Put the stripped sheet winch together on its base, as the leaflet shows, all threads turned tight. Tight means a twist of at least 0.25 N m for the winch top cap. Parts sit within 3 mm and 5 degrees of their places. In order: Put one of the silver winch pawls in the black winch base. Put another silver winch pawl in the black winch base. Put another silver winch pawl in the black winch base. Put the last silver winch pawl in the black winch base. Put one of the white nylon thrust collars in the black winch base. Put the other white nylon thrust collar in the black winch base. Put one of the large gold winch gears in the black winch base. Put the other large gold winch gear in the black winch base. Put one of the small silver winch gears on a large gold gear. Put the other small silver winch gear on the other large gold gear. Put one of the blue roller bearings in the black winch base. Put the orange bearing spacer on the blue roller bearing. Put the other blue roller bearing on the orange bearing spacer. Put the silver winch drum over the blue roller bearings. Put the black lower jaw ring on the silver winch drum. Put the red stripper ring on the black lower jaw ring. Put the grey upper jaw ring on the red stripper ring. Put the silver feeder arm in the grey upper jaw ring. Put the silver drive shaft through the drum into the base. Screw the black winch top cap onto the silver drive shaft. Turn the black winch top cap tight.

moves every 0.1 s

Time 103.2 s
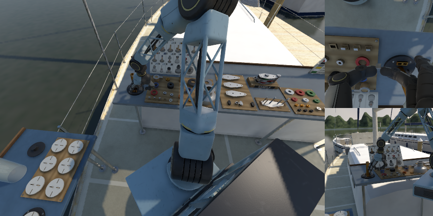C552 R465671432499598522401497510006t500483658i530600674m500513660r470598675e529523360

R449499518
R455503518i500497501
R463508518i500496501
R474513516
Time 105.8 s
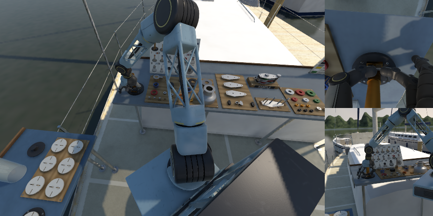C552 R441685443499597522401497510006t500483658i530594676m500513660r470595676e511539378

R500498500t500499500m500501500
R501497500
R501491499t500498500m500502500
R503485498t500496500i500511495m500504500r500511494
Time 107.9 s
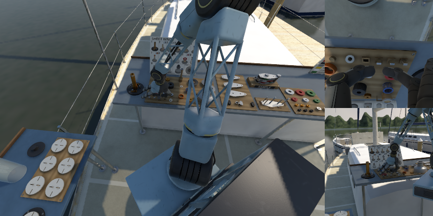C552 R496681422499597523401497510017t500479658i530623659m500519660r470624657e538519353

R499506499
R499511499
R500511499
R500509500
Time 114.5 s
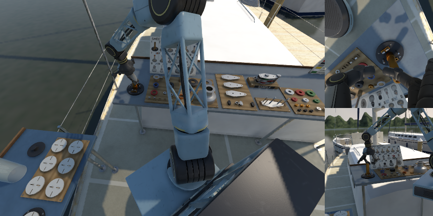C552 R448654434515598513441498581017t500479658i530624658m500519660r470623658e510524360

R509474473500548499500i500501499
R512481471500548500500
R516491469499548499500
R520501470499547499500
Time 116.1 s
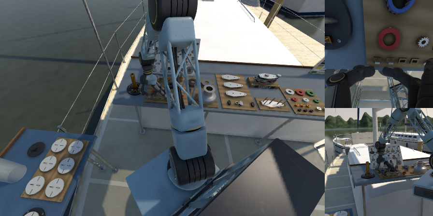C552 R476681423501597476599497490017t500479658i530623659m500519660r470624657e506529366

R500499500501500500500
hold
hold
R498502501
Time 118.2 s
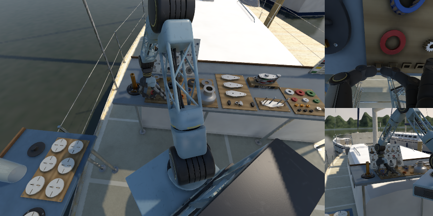C552 R475686424501597477599497490006t500483658i530622660m500513661r470624657e506532370

Rt500502498i500499501m500494496r500495504
R500500500t500504497i500494505m500492495r500493506
Ri500492506r500492506
R500499500t500505497i500491507m500492496r500492506
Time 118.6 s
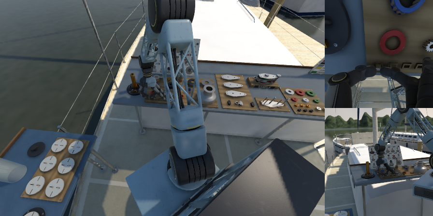C552 R475686424501597477599497490006t500483658i530615665m500513660r470617663e506532370

R500498500i500493505r500492506
R500496500i500493505r500492505
R500495500i500496502r500492505
R500490500i500497502r500492505
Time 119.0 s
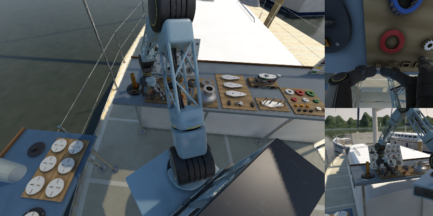C552 R475685424501597477599497490006t500483658i530608670m500512660r470608669e506532369

R500482501i500498501r500492505
R499471504i500496502r500492504
R496460509i500497502r500492504
R491454518i500496502r500494503
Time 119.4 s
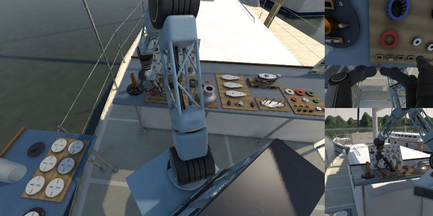C552 R474670427501597478599497490006t500483658i530604672m500512660r470597675e507527363

R486452530
R481458541e497508509
R477466549i500498501e493518520
R473478552e487527529
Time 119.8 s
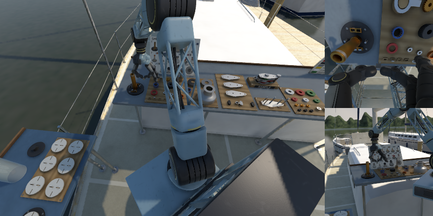C552 R465653445501597477599497490006t500483658i530601674m500512660r470595676e505529365

R470490553i500497501e483535534
R470503549e481539535
R473514541e482539532
R477524529i500497501
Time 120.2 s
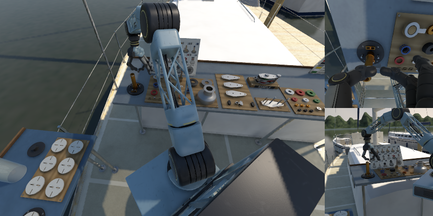C552 R455653462502597477599496491006t500483658i530598675m500512660r470595676e498545379

R480532517
R484538505
R488540495
R492537489
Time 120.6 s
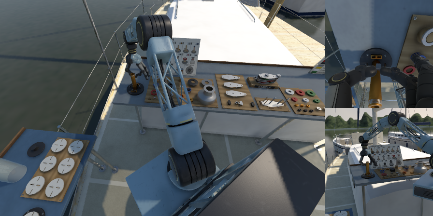C552 R447671465501597477600496491006t500483658i530595676m500512660r470595676e492555386

R495529488
R499519490
R500508495
hold
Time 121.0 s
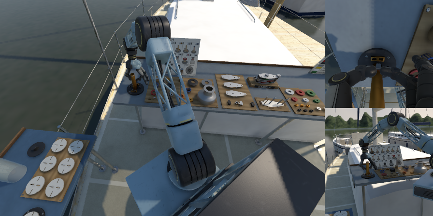C552 R446677462501597477599497491006t500483658i530595676m500512660r470595676e491556386

hold
hold
R505504499501500502500
R508509499502500504500
R508511499502500504500
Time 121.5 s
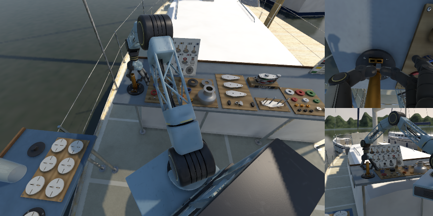C552 R448680462498598479600500491006t500483658i530595676m500512660r470595676e493555386

R503511499e508501503
R500508500
R501506501
R501505500
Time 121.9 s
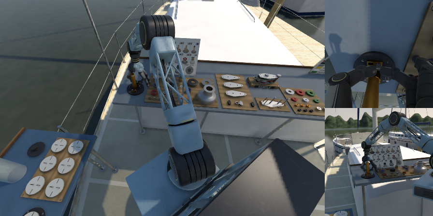C552 R449683462497598480600501491006t500483658i530595676m500512660r470595676e495555387

R500505499
R500504499
R500502500
R500501500
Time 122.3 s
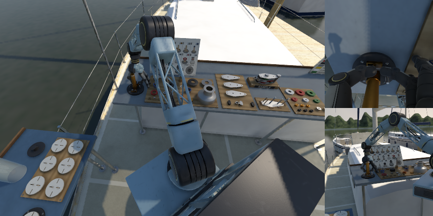C552 R449685461497598480600501491006t500483658i530595676m500512660r470595676e494556387

hold
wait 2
Rt500503498m500496498
R500499500t500501500m500499500
Rt500499500m500501500
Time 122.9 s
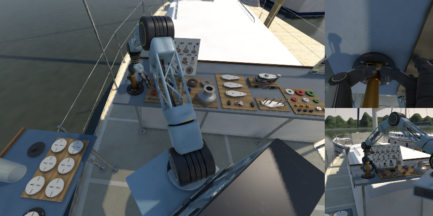C552 R449685461497598480600501491006t500483658i530595676m500513661r470595676e494556387

R500497500
R500489500t500498500m500502500
R500479500t500497500i500507497m500504500r500507497
R501467500t500496500i500516491m500506500r500517491
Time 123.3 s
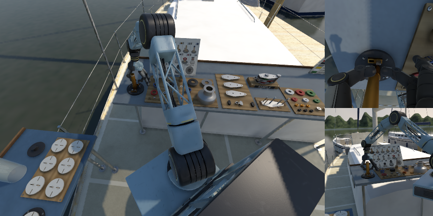C552 R449679461497598480600501491012t500480658i530599674m500516660r470599675e495554386

R500458500t500498500i500517490r500519489
R500448500i500516489r500516489
R501443499499500499500i500513490r500513490e506480485
R504448496i500510492r500510492e507481486
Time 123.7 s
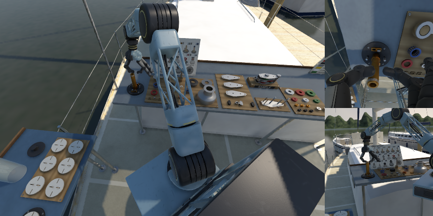C552 R449656461497598480600501490017t500479658i530619661m500519661r470619661e497545380

R508457493499500498500e506482485
R512469487i500504497r500503497
R516480482499500498500
R523492475r500501499
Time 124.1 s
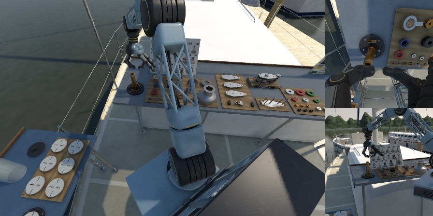C552 R454644456499598479600499490017t500479658i530624657m500519661r470623658e500536372

R528503470499499498500
R534515465499499497500
R536524463499499497500
R535532463499499497500e513487487
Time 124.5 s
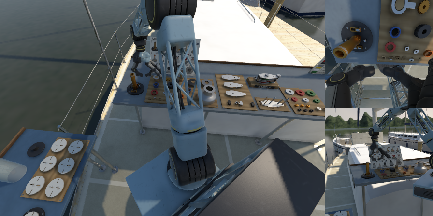C552 R470652439503598478600495492017t500479658i530624657m500519661r470624657e505527363

R533536465499500497500
R529539469499500497500
R525539473499500497500
R519537479
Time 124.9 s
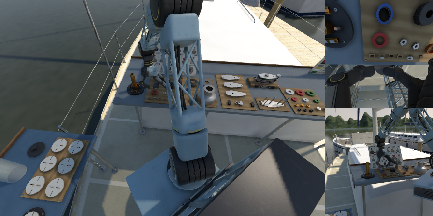C552 R481667428506597477599492492017t500479658i530624657m500519661r470624657e508525361

R514534485499499498500
R509528490
R504523494
R502512498
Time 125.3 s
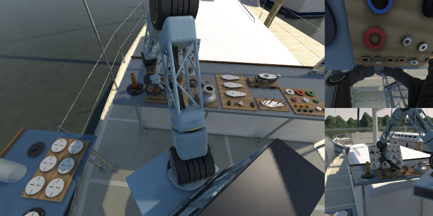C552 R485680423508597476599490492017t500479658i530624657m500519661r470624657e507528365

hold
R500500500
hold
R500501500
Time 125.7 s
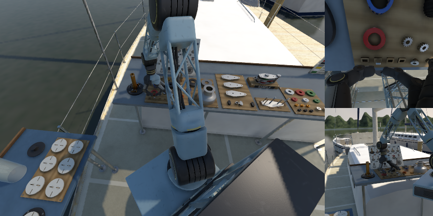C552 R485681423508597477599490492017t500479658i530624657m500519661r470624657e507529365

R501507500
R501513500e502506508
R500514500
R500509500
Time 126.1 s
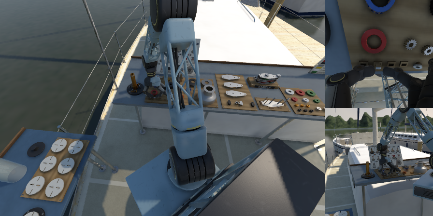C552 R486686423508597476599490493017t500479658i530624657m500519661r470624657e507531368

R499505499
R500503500
R500502500
hold
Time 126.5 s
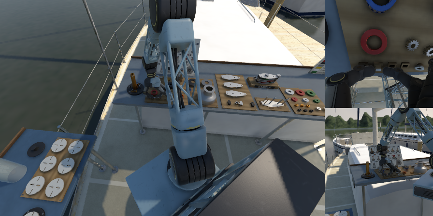C552 R486687423508597477599490492017t500479658i530624657m500519661r470624657e507532369

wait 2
Rt500502500m500498500
Rt500505500m500494500
hold
Rt500504500m500494500
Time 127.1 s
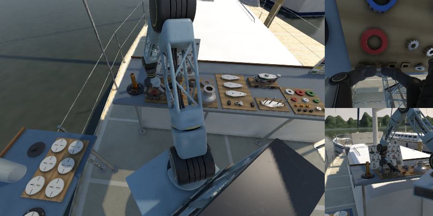C552 R486687423508597477599490492009t500482658i530624657m500515661r470624657e507532369

Rt500504500m500494500
Rt500499500m500498499
Rt500501498i500498502m500496497r500498502
Rt500503497i500493506m500494495r500493506
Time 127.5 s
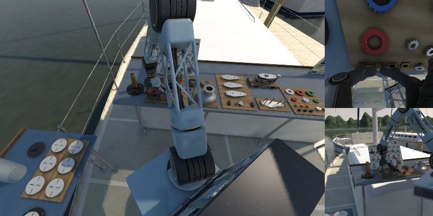C552 R486687423508597477599490492007t500483658i530624657m500513660r470624657e507532369

R500500500i500493506m500494496r500493506
R500498500t500505497i500492506m500492496r500492506
R500497500i500492506r500492506
R500495500i500492506r500492506
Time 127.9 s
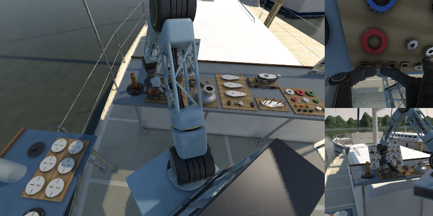C552 R486686423508597477599490492006t500483658i530613666m500513660r470613666e507531369

R500493500i500492505r500492505
R500487500i500492505r500492505
R500480501i500492505r500492505
R497469505i500492505r500492505
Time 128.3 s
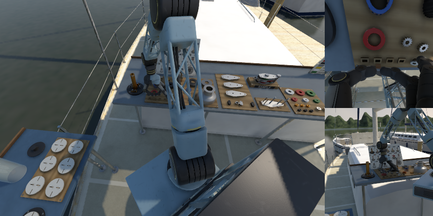C552 R485679423508597477599490492006t500483658i530604672m500513660r470604672e507529366

R494461510
R488456519
R483457528e500499498
R477462537e496507508
